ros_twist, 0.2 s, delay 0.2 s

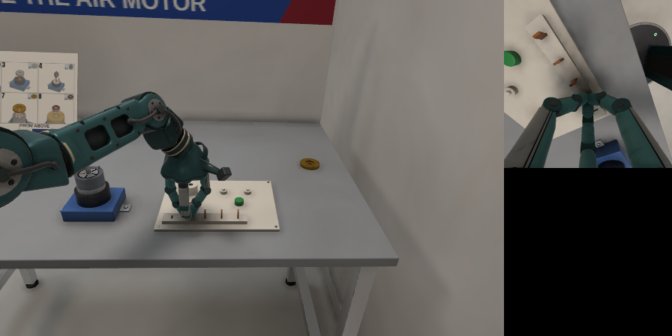R 408 -13 38, 0 0 -100, -89 46 0, 0, tips 0 -8 153, 6 3 152, -8 5 152. Base. Camera -48 -414 485, 76 42 -49, 50 -86 4

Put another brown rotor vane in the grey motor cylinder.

twist: {linear: {x: -0.074, y: 0.156, z: 0.131}, angular: {x: 0.03, y: -0.06, z: 0.00}}
gripper: {position: 0.000}
thumb: {thumb_x: 0.000, thumb_y: 0.000, thumb_z: 0.000}
index: {index_x: 0.000, index_y: 0.000, index_z: 0.000}
middle: {middle_x: 0.000, middle_y: 0.000, middle_z: 0.000}
cmd_vel: {linear: {x: 0.000, y: 0.000}, angular: {z: 0.00}}
